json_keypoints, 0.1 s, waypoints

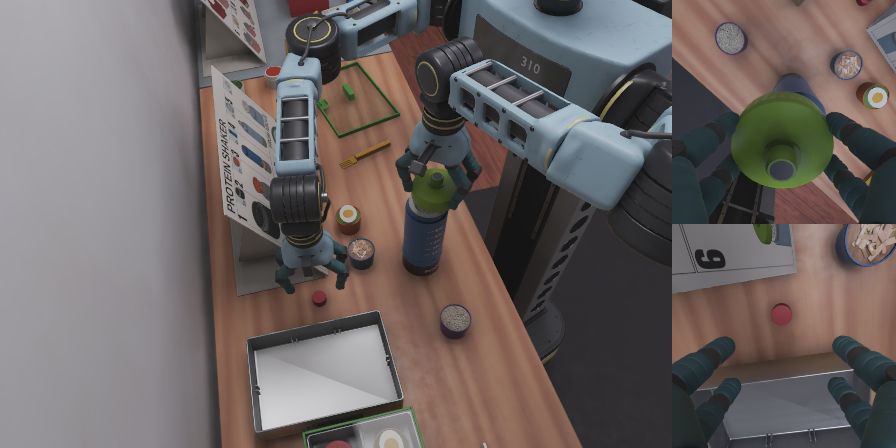R 539 -10 123, -1 0 -100, -88 48 1, 72, tips 19 -44 131, 19 44 131, -19 44 131, -19 -44 131. L 318 34 262, 1 1 -100, 44 -90 -1, 60, tips 19 37 130, 19 -40 131, -19 -40 131, -19 38 131. Base. Camera 694 421 877, -26 -54 -80, -85 53 -8
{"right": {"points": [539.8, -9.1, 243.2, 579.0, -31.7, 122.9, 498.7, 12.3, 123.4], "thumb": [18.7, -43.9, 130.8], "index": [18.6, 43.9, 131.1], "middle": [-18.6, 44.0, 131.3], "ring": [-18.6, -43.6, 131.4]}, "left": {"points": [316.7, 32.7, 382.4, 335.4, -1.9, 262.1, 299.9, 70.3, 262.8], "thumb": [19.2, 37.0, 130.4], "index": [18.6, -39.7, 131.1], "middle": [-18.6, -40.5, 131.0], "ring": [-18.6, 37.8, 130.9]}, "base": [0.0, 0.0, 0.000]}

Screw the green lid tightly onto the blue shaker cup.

{"right": {"points": [544.1, -9.5, 227.2, 583.1, -34.7, 107.2, 505.0, 14.5, 107.1], "thumb": [18.7, -44.1, 130.8], "index": [18.6, 43.5, 131.0], "middle": [-18.6, 44.2, 131.2], "ring": [-18.6, -43.6, 131.3]}, "left": {"points": [310.2, 14.8, 356.3, 327.1, -13.1, 236.3, 294.6, 43.7, 236.3], "thumb": [18.1, 5.4, 121.1], "index": [18.6, 8.3, 113.7], "middle": [-18.6, 8.7, 113.0], "ring": [-18.6, -8.7, 113.1]}, "base": [0.0, 0.5, 0.000]}
